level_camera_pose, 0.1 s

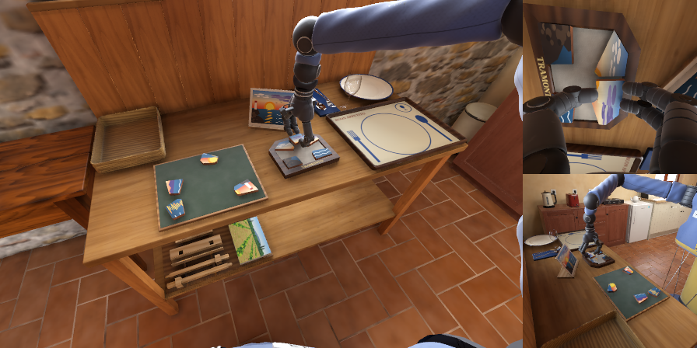R 132 580 696, 0 100 0, -41 0 91, 34, tips 0 -29 159, 15 28 160, -15 27 160. Camera 627, 0 75 66, 100 0 0
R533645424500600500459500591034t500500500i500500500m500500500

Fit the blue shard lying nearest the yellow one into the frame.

R533646424500600500459500591020t500505497i500496498m500495498
